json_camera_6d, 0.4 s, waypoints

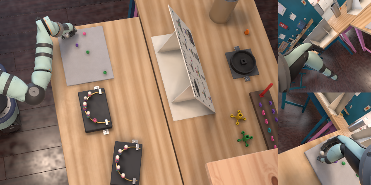R -325 -258 2091, -10 37 92, 84 -47 28, 22, tips 13 22 104, 20 57 105, 6 56 105. L -456 -672 1918, -10 38 92, -93 29 -21, 81, tips 13 10 103, 18 -89 104, 3 -90 105. Base. Camera 1874, 9 -38 -92
{"right": {"position": [-0.325, -0.258, 2.091], "rotation": [-0.539, -0.800, 0.266, 0.837, -0.471, 0.279], "gripper": 0.022, "thumb": [0.013, 0.022, 0.104], "index": [0.020, 0.057, 0.105], "middle": [0.006, 0.056, 0.105]}, "left": {"position": [-0.456, -0.672, 1.918], "rotation": [0.343, 0.882, -0.324, -0.934, 0.285, -0.214], "gripper": 0.081, "thumb": [0.013, 0.010, 0.103], "index": [0.018, -0.089, 0.104], "middle": [0.003, -0.090, 0.105]}, "base": [0.000, 0.000, 0.000]}

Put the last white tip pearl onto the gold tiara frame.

{"right": {"position": [-0.324, -0.258, 2.091], "rotation": [-0.538, -0.800, 0.266, 0.837, -0.470, 0.280], "gripper": 0.007, "thumb": [0.013, 0.029, 0.104], "index": [0.020, 0.048, 0.106], "middle": [0.006, 0.048, 0.105]}, "left": {"position": [-0.456, -0.671, 1.918], "rotation": [0.343, 0.882, -0.324, -0.934, 0.285, -0.214], "gripper": 0.081, "thumb": [0.013, 0.010, 0.103], "index": [0.018, -0.089, 0.104], "middle": [0.003, -0.090, 0.105]}, "base": [0.000, 0.000, 0.000]}
